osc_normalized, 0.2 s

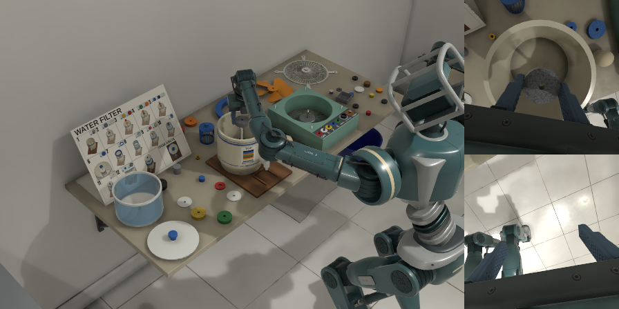R 339 -399 927, 0 0 -100, 0 -100 0, 110. L 623 288 935, 16 -7 -98, -43 -90 0, 53. Base. Camera -846 1352 2297, 63 -44 -64, -57 -82 0

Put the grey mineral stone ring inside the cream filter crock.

[0.000, 0.000, 0.000, 0.000, 0.000, 0.000, -1.00, 0.000, 0.002, -0.065, 0.000, 0.000, 0.000, 0.12, 0.000, 0.000, 0.000]
